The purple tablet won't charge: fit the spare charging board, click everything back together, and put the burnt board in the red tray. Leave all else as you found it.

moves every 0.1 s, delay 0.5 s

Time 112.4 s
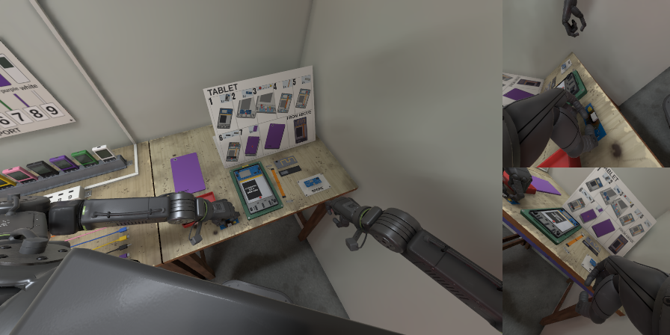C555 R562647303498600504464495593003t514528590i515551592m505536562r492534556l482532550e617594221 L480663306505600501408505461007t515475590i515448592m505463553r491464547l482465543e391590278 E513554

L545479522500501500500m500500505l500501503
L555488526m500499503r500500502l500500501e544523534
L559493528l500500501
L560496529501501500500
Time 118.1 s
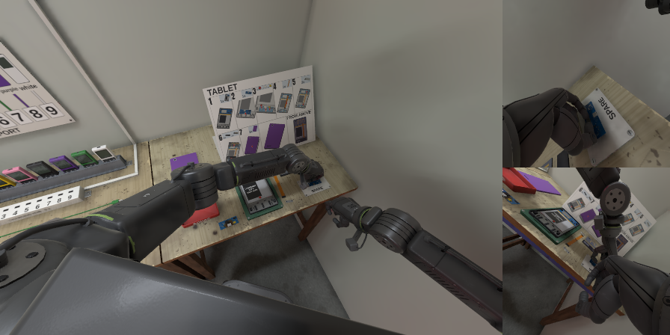C555 R562647303498600504464495593003t514528590i515551592m505536562r492534556l482532550e616594220 L556660343504600502407505465002t515471590i517451592m506463555r492467549l482467544e467599303 E513554

L448489474500498500500
L444494472
L443498471499498500500
L443499471499498500500
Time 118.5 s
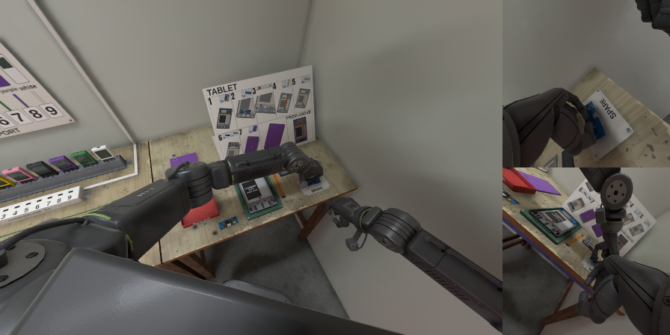C555 R561647303498600504464495593003t514528590i515551592m505536562r492534556l482532550e616594220 L552656341504600502407505464002t515471591i517451592m506463554r492466548l482466543e460600305 E513554

L442500471
L443501471499498501500
L445502472
L456508477
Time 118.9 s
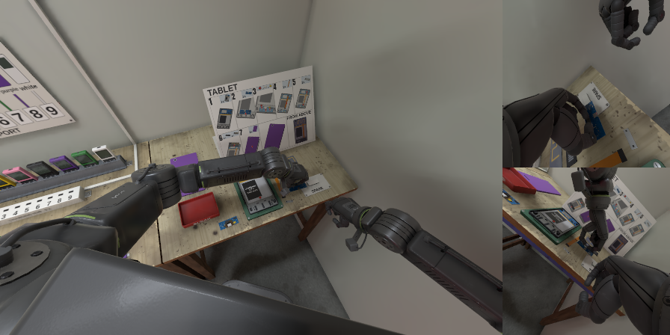C555 R562647303498600504464495593003t514528590i515551592m505536562r492534556l482532550e616594220 L535653333505600503408505462001t515471591i517451592m506463554r492466548l482466543e440602303 E513554

L468512484500499500500
L482512491
hold
hold
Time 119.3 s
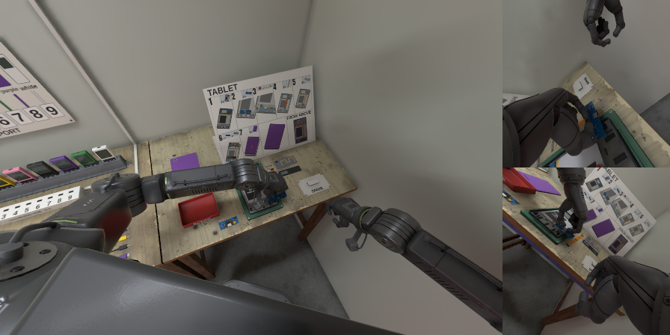C555 R562647303498600504464495593003t514528590i515551592m505536562r492534556l482532550e617594220 L516654324504600503409505460001t515471591i517451592m506463554r492466548l482466543e421602296 E513554

Lt502491495i500508496m500499499r500499499l500499499
hold
hold
hold
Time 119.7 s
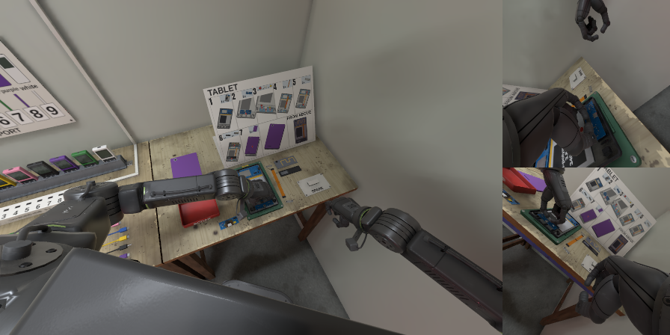C555 R562647303498600504464495593003t514528590i515551592m505536562r492534556l482532550e617594220 L509657320504600503409505459001t515471591i517451592m506463554r492466548l482466543e414602292 E513554

L500499499t501492496i501507496r500499500
Lt501495498i501504498
Lt501496498m500500501l500500501
Lm500501501r500500501
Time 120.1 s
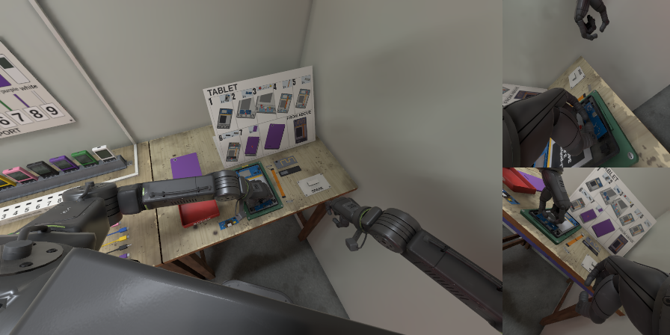C555 R562647303498600504464495593003t514528590i515551592m505536562r492534556l482532550e617594220 L508657320504600503409505459002t516471591i515451592m506462553r492465547l482465542e413602292 E513554

Lt500496498
Lm500501501l501501501
hold
L499500499500501500500
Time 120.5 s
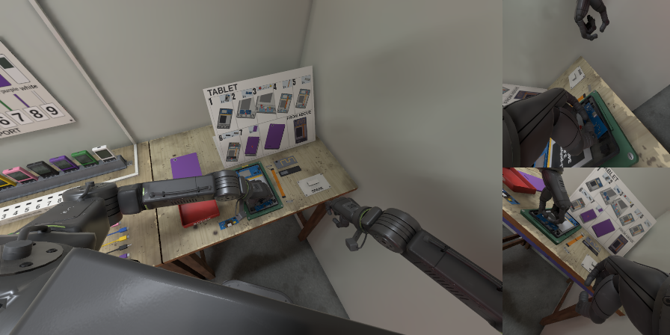C555 R562647303498600504464495593003t514528590i515551592m505536562r492534556l482532550e617594220 L508657320504600503409505459002t516471591i515451592m506462553r492464547l482465542e413602292 E513554

L499500499499502500500
hold
L500500500500503499500
L500500500500503499500
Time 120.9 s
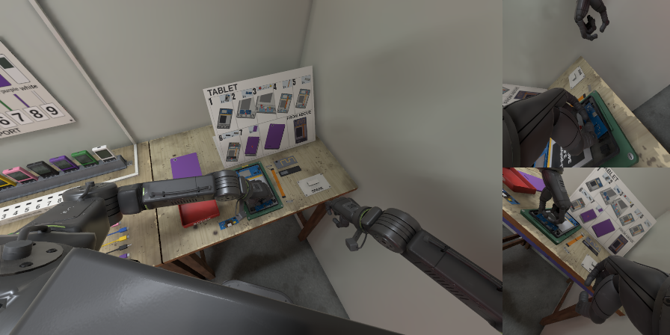C555 R562647303498600504464495593003t514528590i515551592m505536562r492534556l482532550e617594220 L508657320504600503409505459002t516471590i515451592m506463554r492464548l482466544e413602292 E513554

L500500500500504499500
L499500500499504499500
hold
L500500500499503499500
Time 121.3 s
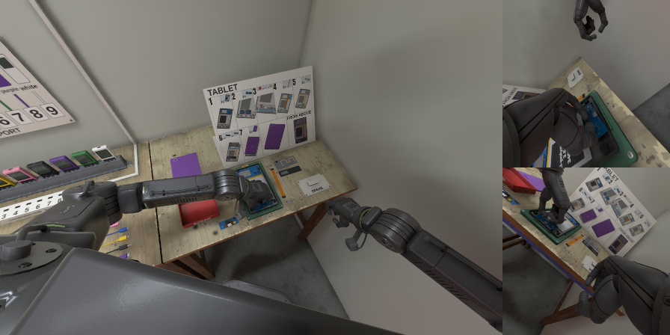C555 R562647303498600504464495593003t514528590i515551592m505536562r492534556l482532550e617594220 L508657320504600502408505461002t516471590i515451592m506463554r492464548l482466544e413601292 E513554

L500500500500503500500
L500500500500504500500
L500500499500504499500
L499500500499504499500
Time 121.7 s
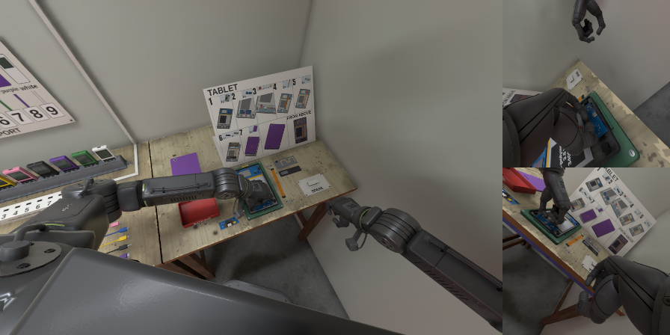C555 R562647303498600504464495593003t514528590i515551592m505536562r492534556l482532550e617594220 L508658320505600501407505465002t516471590i515451592m506463554r492464548l482466544e413601293 E513554

L499500500499503499500
L499500500499503500500
L500501500500503500500
hold
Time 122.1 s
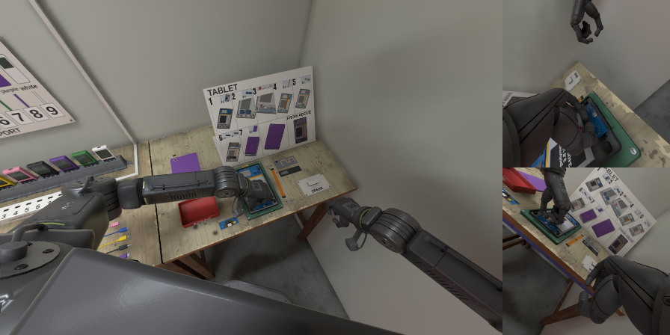C555 R562647303498600504464495593003t514528590i515551592m505536562r492534556l482532550e617594220 L508658320506600500405505468002t516471590i515451592m506463554r492464548l482466544e413600294 E513554

L500500499500502499500
hold
L499501498
L500502497
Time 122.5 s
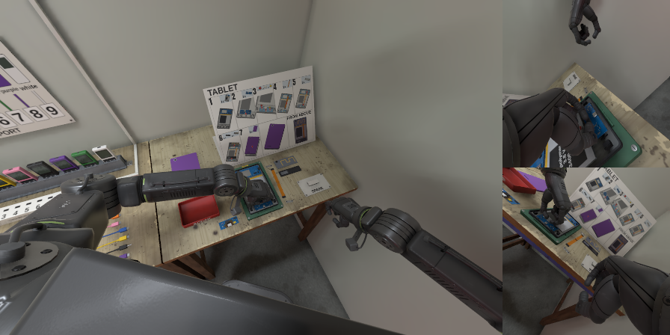C555 R562647303498600504464495593003t514528590i515551592m505536562r492534556l482532550e617594220 L508658321506600499404506472002t516471590i515451592m506463554r492464548l482466544e413599295 E513554

L500503497
hold
hold
Lt499495498
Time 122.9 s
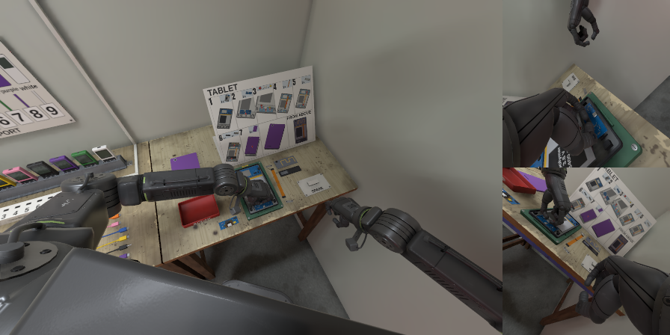C555 R562647303498600504464495593003t514528590i515551592m505536562r492534556l482532550e617594220 L509658320507600499404507474002t516471590i515451592m506463554r492464548l482466544e413598296 E513554

Lt500494497i501506497l500499500
Lt500493497m500499499l500499499
Lt500492496i501507496r499500499
Li501508496
Lt500491495i502509495m500500499
